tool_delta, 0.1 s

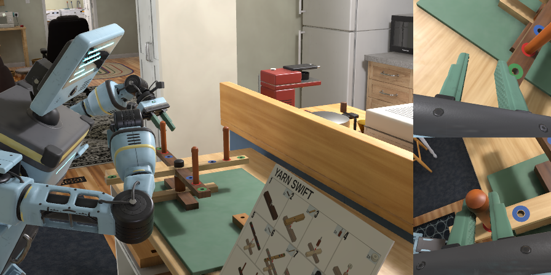R -255 500 1601, -17 62 76, 98 1 21, 17. L -155 517 1912, 55 65 -53, -69 0 -72, 33. Base. Camera 682, -1 28 96, 100 3 0

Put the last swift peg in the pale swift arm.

R500500500500500500516 B500500500
